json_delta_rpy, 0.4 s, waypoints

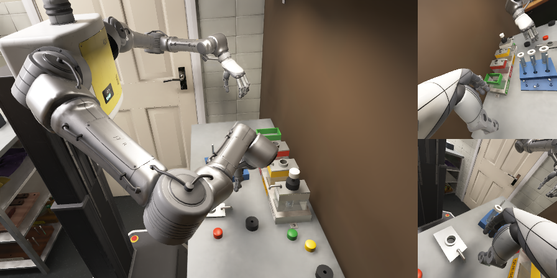R 490 -109 966, -11 -3 -99, -34 94 1, 43, tips 14 21 134, 25 80 136, 6 81 136, -11 43 71. L 550 344 1098, 0 0 -100, -70 71 0, 70, tips 12 -8 134, 25 -94 136, 7 -94 136, -12 -94 132. Base. Camera 431 -769 1615, -1 82 -57, 100 -3 -7

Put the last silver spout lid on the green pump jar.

{"right": {"position": {"x": -79.3, "y": -28.0, "z": -55.5}, "rotation": {"roll": -1.8, "pitch": 2.7, "yaw": 26.7}, "thumb": {"thumb_x": -0.3, "thumb_y": -0.6, "thumb_z": 0.0}, "index": {"index_x": 0.0, "index_y": 0.9, "index_z": 0.0}, "middle": {"middle_x": 0.0, "middle_y": 0.1, "middle_z": 0.0}, "ring": {"ring_x": -0.5, "ring_y": 0.3, "ring_z": -0.8}}, "left": {"position": {"x": 0.0, "y": -0.1, "z": 0.1}, "thumb": {"thumb_x": 0.2, "thumb_y": -0.1, "thumb_z": 0.0}, "index": {"index_x": 0.0, "index_y": -0.2, "index_z": 0.0}, "middle": {"middle_x": 0.0, "middle_y": -0.2, "middle_z": 0.0}, "ring": {"ring_x": 0.0, "ring_y": -0.2, "ring_z": 0.0}}, "base": {"forward": 0.0, "left": -0.1, "turn_left": 0.0}}
